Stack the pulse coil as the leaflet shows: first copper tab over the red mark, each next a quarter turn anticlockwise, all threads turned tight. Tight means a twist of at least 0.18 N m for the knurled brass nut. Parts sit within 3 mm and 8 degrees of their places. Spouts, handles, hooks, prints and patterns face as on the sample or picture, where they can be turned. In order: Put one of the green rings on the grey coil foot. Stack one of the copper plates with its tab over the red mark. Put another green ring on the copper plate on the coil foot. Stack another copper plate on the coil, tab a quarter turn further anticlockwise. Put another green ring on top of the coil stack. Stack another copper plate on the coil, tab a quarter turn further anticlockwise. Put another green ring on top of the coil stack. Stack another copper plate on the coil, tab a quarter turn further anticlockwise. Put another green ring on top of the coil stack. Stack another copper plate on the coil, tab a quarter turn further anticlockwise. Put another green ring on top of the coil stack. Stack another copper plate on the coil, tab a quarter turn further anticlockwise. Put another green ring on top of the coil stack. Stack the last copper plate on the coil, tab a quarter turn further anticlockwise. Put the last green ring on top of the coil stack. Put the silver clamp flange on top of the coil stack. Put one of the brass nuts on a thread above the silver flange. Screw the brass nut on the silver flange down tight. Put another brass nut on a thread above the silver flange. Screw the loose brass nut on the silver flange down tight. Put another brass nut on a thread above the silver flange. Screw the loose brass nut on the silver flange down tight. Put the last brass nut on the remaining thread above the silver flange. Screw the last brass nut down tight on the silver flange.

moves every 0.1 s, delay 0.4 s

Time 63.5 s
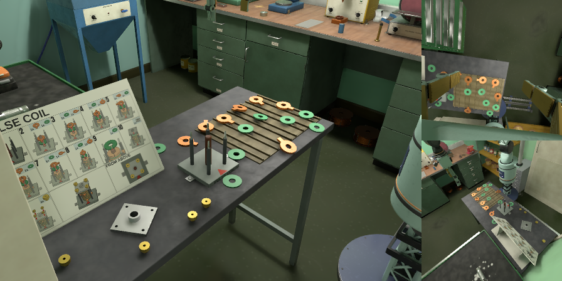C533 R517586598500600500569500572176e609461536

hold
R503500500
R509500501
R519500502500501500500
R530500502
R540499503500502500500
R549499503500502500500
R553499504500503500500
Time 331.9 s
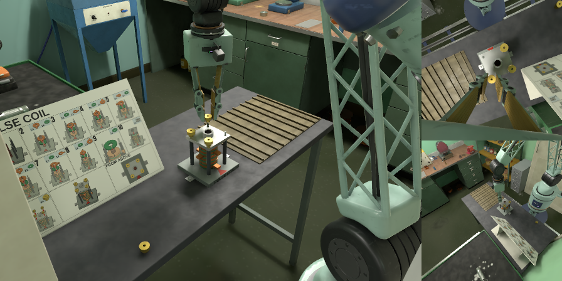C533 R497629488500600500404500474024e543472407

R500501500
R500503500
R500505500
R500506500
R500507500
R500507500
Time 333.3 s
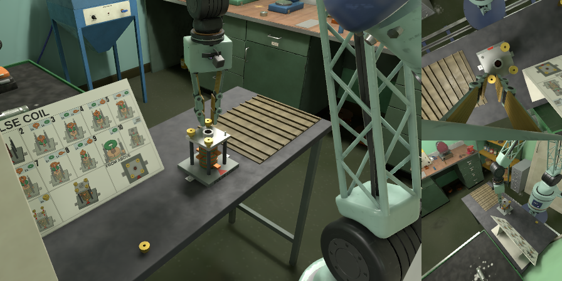C533 R497633488500600500404500474024e542473410

R500504501501537500500
R500503501500541500500
R500503501500541500500
R500503501501541500500
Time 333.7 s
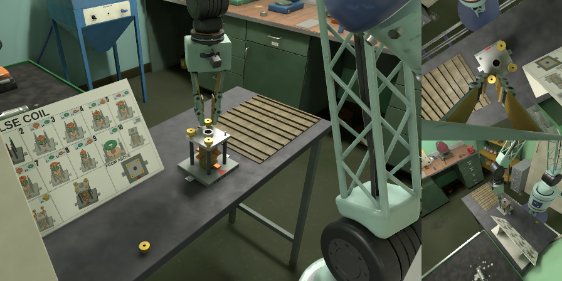C533 R497633488500600500401500490024e542474410

R500503501501541500500
R500503501500541500500
R500503501500541500500
R500503501500541500500
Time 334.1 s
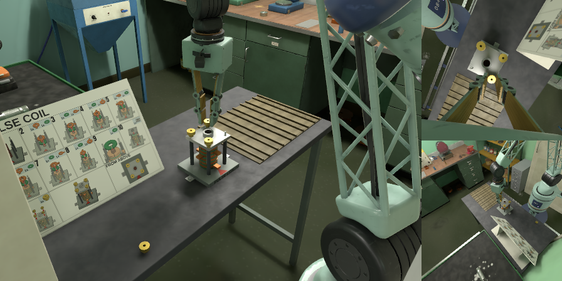C533 R497634488500600500412500547024e542474410

R500503501500542500500
R501503500500542500500
R501503500500541500500
R501503500500541500500
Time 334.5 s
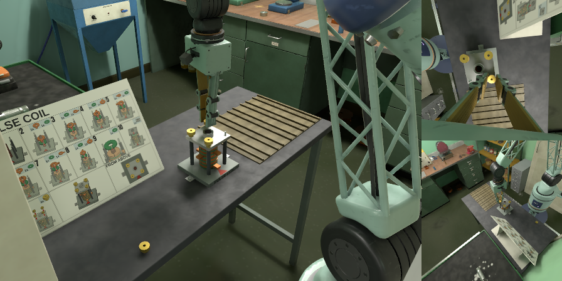C533 R497634488500600500455500589024e542474410

R500503500500541500500
R500503500500541500500
R501503500500541500500
R501503500500542500500
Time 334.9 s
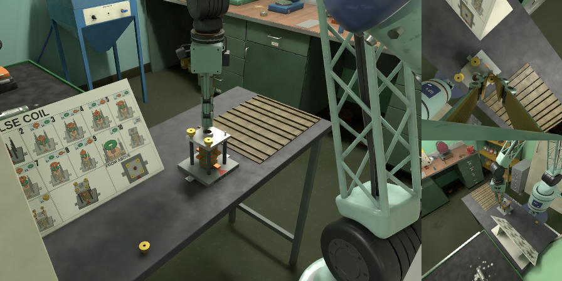C533 R497634488500600500515500599024e542473410

R500503500500542500500
R500503500500541500500
R500503500500541500500
R500503500500541500500
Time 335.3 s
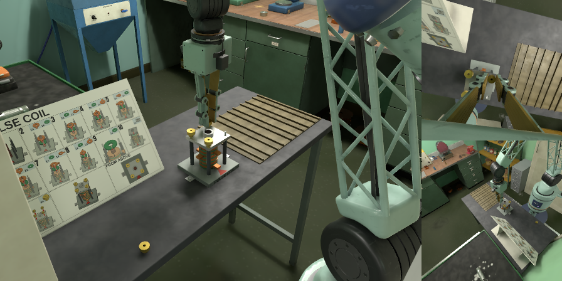C533 R497634489500600500569500572024e542473409

R500503500500541500500
R500503500500541500500
R500503500500541500500
R500503500500542500500
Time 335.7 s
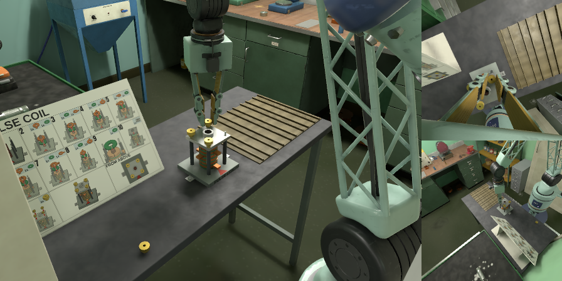C533 R497634489500600501598500519024e542473409

R500503500500542500500
R500503500500541500500
R500503500500541500500
R500503500500541501500
